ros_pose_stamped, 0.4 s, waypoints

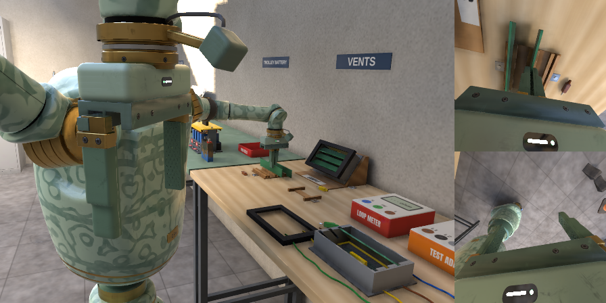R 351 -449 323, 0 0 -100, 0 -100 0, 110. L 275 701 46, 0 1 -100, -78 -63 0, 3. Base. Camera 517 -727 443, -29 93 -23, 95 30 2
right_pose: {position: {x: 0.3513, y: -0.4485, z: 0.3234}, orientation: {x: 1.000, y: 0.000, z: 0.000, w: 0.001}}
right_gripper: {position: 0.1100}
left_pose: {position: {x: 0.2754, y: 0.7012, z: 0.0462}, orientation: {x: -0.903, y: 0.429, z: 0.001, w: 0.003}}
left_gripper: {position: 0.0030}
base: {forward: 0.0000, left: 0.0000, turn_left: 0.000}

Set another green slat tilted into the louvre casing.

right_pose: {position: {x: 0.3515, y: -0.4490, z: 0.3234}, orientation: {x: 1.000, y: 0.000, z: 0.000, w: 0.000}}
left_pose: {position: {x: 0.2900, y: 0.6641, z: 0.1109}, orientation: {x: -0.903, y: 0.429, z: 0.001, w: -0.002}}
left_gripper: {position: 0.0000}
base: {forward: 0.0003, left: 0.0001, turn_left: -0.001}
